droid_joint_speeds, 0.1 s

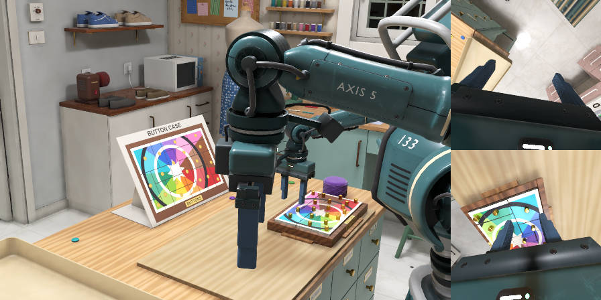R joints 99 95 -114 115 -97 77 -39, 324 -454 973, 1 0 -100, 87 -50 0, 50. L joints -4 122 19 91 123 -101 11, 372 451 1290, 0 0 -100, 0 100 0, 110. Torso joints 485. Base. Camera 328 1016 1569, 13 -95 -30, -99 -15 2

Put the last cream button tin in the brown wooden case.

[0.73, 0.67, 0.06, 0.34, 0.12, 0.81, 0.14, 0.46, 0.00, 0.00, 0.00, 0.01, 0.00, 0.01, 0.01, 0.00, 0.003, 0.000, 0.000, 0.00]
